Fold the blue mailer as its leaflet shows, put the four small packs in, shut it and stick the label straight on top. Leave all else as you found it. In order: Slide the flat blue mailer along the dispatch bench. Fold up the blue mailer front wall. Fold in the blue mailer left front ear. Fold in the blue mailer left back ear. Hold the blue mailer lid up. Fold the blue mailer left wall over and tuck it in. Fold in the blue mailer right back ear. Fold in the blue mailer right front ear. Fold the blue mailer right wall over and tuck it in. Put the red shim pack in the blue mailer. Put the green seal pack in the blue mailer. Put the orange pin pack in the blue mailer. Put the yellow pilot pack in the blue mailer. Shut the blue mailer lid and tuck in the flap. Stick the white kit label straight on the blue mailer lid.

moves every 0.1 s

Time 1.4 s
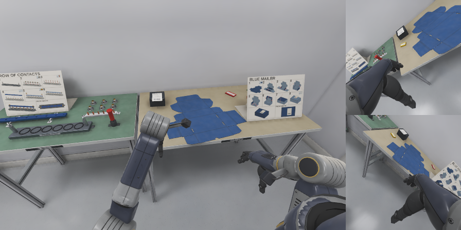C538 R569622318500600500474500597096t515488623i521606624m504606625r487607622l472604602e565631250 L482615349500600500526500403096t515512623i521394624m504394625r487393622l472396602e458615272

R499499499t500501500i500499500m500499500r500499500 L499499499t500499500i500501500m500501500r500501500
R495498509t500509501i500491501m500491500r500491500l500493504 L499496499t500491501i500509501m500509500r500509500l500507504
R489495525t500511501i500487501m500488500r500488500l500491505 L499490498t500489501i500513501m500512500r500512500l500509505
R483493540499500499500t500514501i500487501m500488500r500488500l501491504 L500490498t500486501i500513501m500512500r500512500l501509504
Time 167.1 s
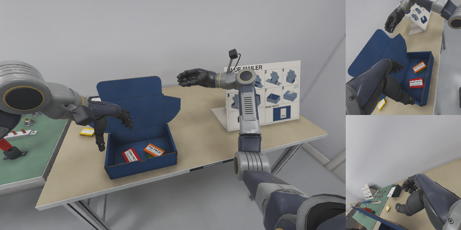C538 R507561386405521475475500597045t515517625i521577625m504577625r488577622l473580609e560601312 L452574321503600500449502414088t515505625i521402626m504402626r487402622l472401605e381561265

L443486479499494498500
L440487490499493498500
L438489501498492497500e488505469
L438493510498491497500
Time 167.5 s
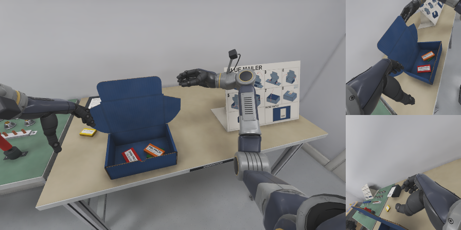C538 R507562386405521475475500597045t515517625i521577625m504577625r488577622l473580609e560601312 L426569319507600499459502409088t515505625i521402626m504402626r487402622l472401605e373566249

L440497517499490497500
L442500522499490497500
L446506527499490497500e500501500
L451513532500491497500e502502506
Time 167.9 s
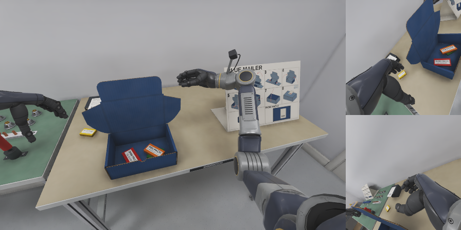C538 R507562386405521475475501597045t515517625i521577625m504577625r488577622l473580609e560601312 L401570329513599499473502404088t515505625i521402626m504402626r487402622l472401605e372567245

L464524538500493498500e505505514
L479534543500494499500
L492540545500495499500
L500543545500496499500
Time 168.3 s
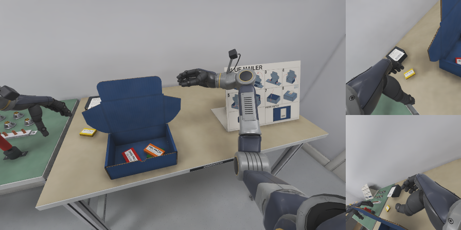C538 R507561386405521475475501597045t515517625i521577625m504577625r488577622l473580609e560601312 L393583346516599499480502402088t515505625i521402626m504402626r487402622l472401605e376571253

L504544544501496500500
L506543543501496500500e518510528
L506538538501497500500
L504531532501498500500
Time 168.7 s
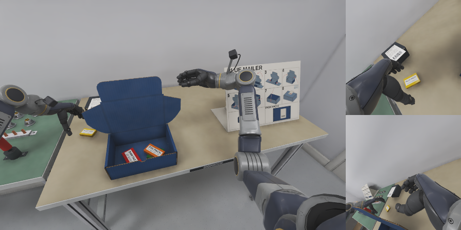C538 R507562386405521475475500597045t515517625i521577625m504577625r488577622l473580609e560601312 L394603366518598499486502401088t515505625i521402626m504402626r487402622l472401605e383575265

L503520520501498500500
L502507507
hold
hold
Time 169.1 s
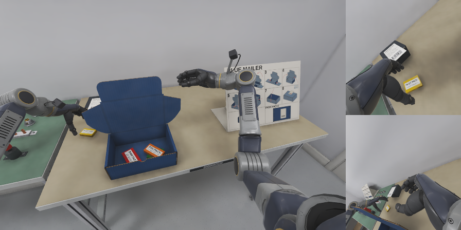C538 R507562386405521475475500597045t515517625i521577625m504577625r488577622l473580609e560601312 L394607369518598500487502401088t515505625i521402626m504402626r487402622l472401605e386577269

hold
hold
L502499500
hold
hold
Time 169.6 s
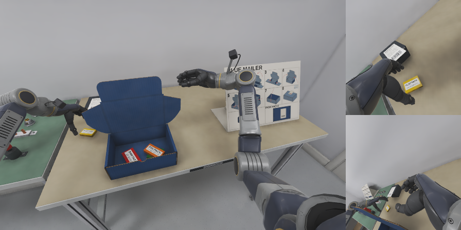C538 R507562386405521475475500597045t515517625i521577625m504577625r488577622l473580609e560601312 L394607370518598500487503401088t515505625i521402626m504402626r487402622l472401605e386577269

L501499499
hold
hold
L503507499t500494500i500506500m500506500r500505500l500498499
L505514498t500489500i500511500m500511500r500511500l500502501
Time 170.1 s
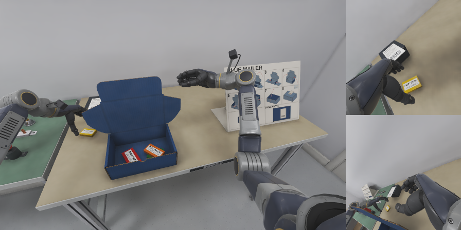C538 R507562386405521475475500597045t515517625i521577625m504577625r488577622l473580609e560601312 L395609370517598500487503401082t515502625i521406626m504405626r488404622l472401605e386577269

L505518498500501500500t500489500i500511500m500511500r500511500
L505517498t500490500i500511500m500512500r500511500
L504516498t500490500i500511500m500512500r500511500
L501514498t500490500i500511500m500512500r500511500l500505502
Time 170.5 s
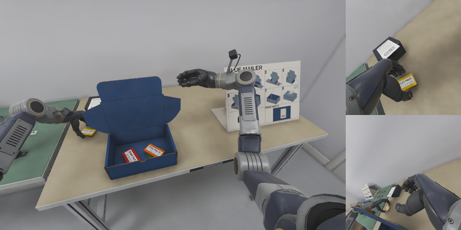C538 R507562386405521475475500597045t515517625i521577625m504577625r488577622l473580609e560601312 L397617369518598500486503401054t515489625i521420626m504420626r488419622l472403606e387582268

L500509499t500491500i500512500m500512500r500512500l500513503
L500505499t500491500i500506500m500506500r500507500l500519503
Lt500491500i500506500m500505500r500506499l500516501
L500503498t500497499i500504499m500502499r500504500l500513500
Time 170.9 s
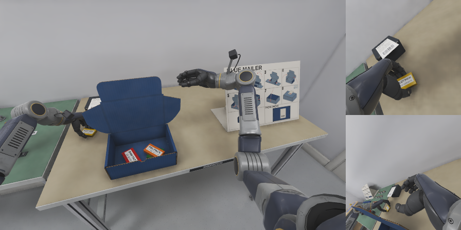C538 R507562386405521475475500597045t515517625i521577625m504577625r488577622l473580609e560601312 L397618370517598501486503401038t515481625i521429626m505428625r488428622l472423609e387583268

Lt501485496i499511497m500505498r500507500l500511500
Lt502473492i499516495m500508497r500504499
Lt502468490i499517495r500505499
Lt502468490i500518495m500508498l501503500
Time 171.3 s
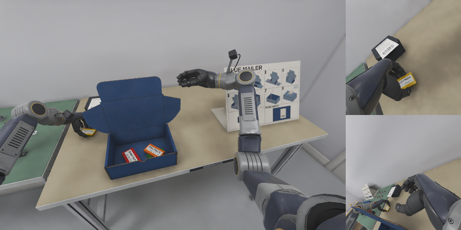C538 R507562386405521475475500597045t515517625i521577625m504577625r488577622l473580609e560601312 L397618370517599501486503401034t516480624i521431625m504430624r487431622l472432609e387583268

hold
Lt501470491
R500504499t500496500i500503500m500504500r500503500l500503500 L500499498t501473492i499517495l500501500
R500525499t500488500i500512500m500512500r500512500l500509500 L501480498t500475493i499516496m500507499e497488502
R500548498t500487500i500513500m500513500r500513500l500509500 L501460495500500500500t500478494i499515496m500506499e493479501
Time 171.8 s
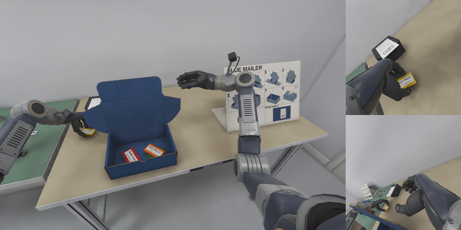C538 R507566386405521475475500597052t515513625i521581625m504581625r488581622l473583610e560603310 L397615369517598500486503401034t516480624i521430625m504430625r487431622l473434609e387581268

R500556497 L503455478t499482496i500513497m500505499r501503499e486485487
R500550497501500500500l500504499 L505461458501501500500t499487497i500509498m500503499e480497471
R500529497l500503499 L505470445500502500500e479503462
R500509498t500499500 L506477441500502500500t499486497i500509498r500502499e482505460
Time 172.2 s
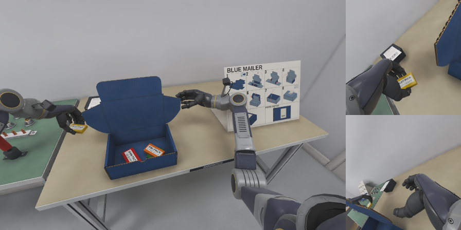C538 R507586385405521475475500597071t515504625i521590625m504590625r488591622l473591609e558612303 L398598354517599501485504401035t516481624i521431625m504430625r488431622l473434609e378578256

R500500499 L509481440499502499500t499481496i500511497m500504499e486507460
L513483441499503499500t500476495i499514497m500505499r500503499e489507461
L522484444499503499500t500475494m500506499
L532486451499503499500t501474493i499515496m500507498l500501500
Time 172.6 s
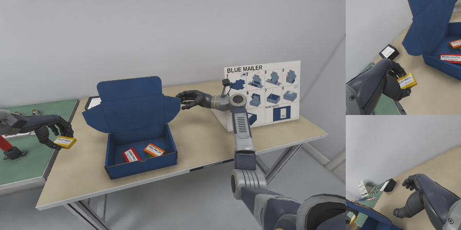C538 R507587385405521475475500597072t515503625i521590625m504590625r488591622l473592608e558612303 L403591332517599501482504402035t515480624i521431625m504430625r488430622l473434609e373582239

L545492471499503500500t501476494
L556497493499503500500t501478495i500514496m500507498r500503499e502495517
L561502509499503499500t500479496m500506499e505491532
L560506517499503499500t500480496i500513497e510492541
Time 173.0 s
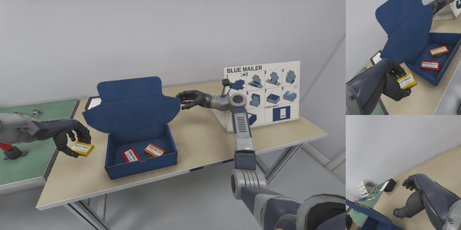C538 R507587386405521475475500597072t515503625i521590625m504590625r488591622l473592608e558612303 L427589324517599499478503403035t515481624i521431625m504431625r487431621l473435609e374580244

L558508520500502500500t500484497i500510498m500504499r500502500e514493544
L555507520500502500500t500486497i500508498m500503499r500501500e518493544
L549505517i500509498e519493539
L540504512501501500500t500485497r500502499
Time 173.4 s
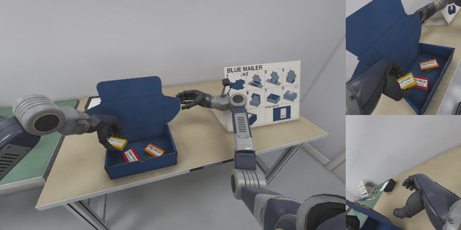C538 R507587385405521475475500597072t515503625i521590625m504590625r488591622l473592608e558612303 L451592332517599498475502403035t515481624i521431626m504431625r487430622l473435609e381577262

L523502506t500483497i500510498m500504499
L507500501t500484497i500509498
Lt500486497i500508498m500503499r500501500
Lt500487498
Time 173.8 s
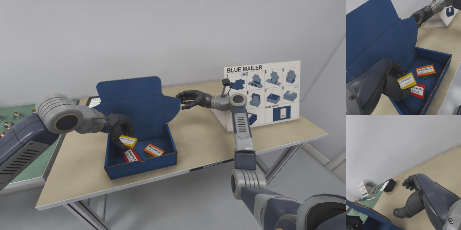C538 R507587385405521475475500597072t515503625i521590625m504590625r488591622l473592608e558612303 L457593334517599498474503403035t515481624i521431626m504431625r487430621l473435609e384576267

hold
hold
hold
L499500498t501485497
hold
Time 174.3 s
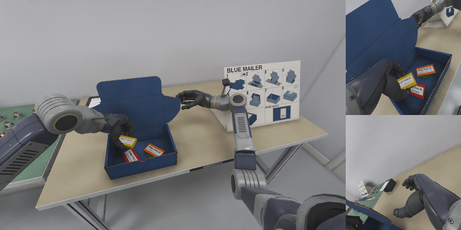C538 R507587385405521475475500597072t515503625i521590625m504590625r488591622l473592608e557612303 L456593334517599499474503403036t514482624i521431626m504431625r487430622l473435609e384577266

hold
hold
L501521499500501500500
L501541499
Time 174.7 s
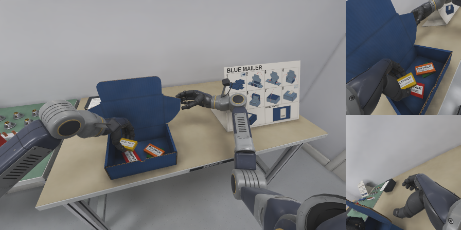C538 R507587385405521475475500597072t515503625i521590625m504590625r488591622l473592608e557612303 L456600334517599498474503404035t515481624i521431626m504430625r487430622l473435609e384579265

L501541499e501524488
L500531499t501483497i499510498m501505499r501502499e501515491
L500523499t501481496i499511497
L500517499t501483497i499510498
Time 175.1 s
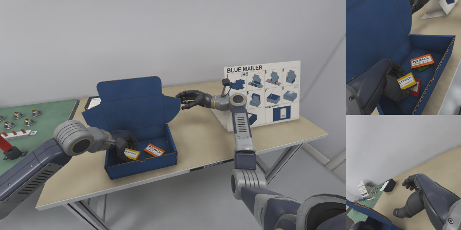C538 R507587385405521475475500597072t515503625i521590625m504590625r488591622l473592608e558612303 L457613334517599498473503404035t515481624i521431626m505431625r488430621l473435609e384588261

L500509499t501486498i500509498m500504499r500501500
hold
Li500508498
L500500499m500503499
R498499498 L500501499t501487498
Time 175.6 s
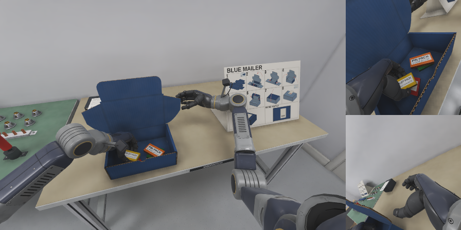C538 R507587385405521475475500597072t515503625i521590625m504590625r488591622l473592608e557612303 L457614334517599499474503404035t515481625i521431626m505431625r488430622l473435609e385589260

R489498493 L500504499
R480498488 L500507499t502486497
R481499485 Lt502484497i500509498m500504499
R489499484 L500508499t502482496i499511497r500502500
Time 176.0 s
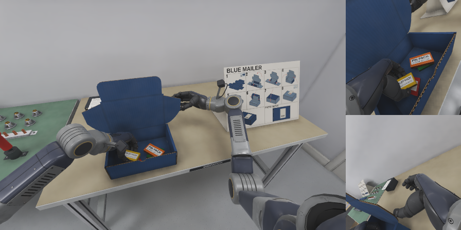C538 R500586381405521475475500597072t515503625i521590625m504590625r488591622l473592608e555615301 L457615335517599499474503404035t515481624i521431626m505431625r488430622l473435609e385590260

R497500483 Lt502478496i499513497m500506499
R503500483 Lt502476495i499514497m500507499r500503499
R505500483 Lt502475494i500514496m500507498r500503499
R505501483 Ll500501500
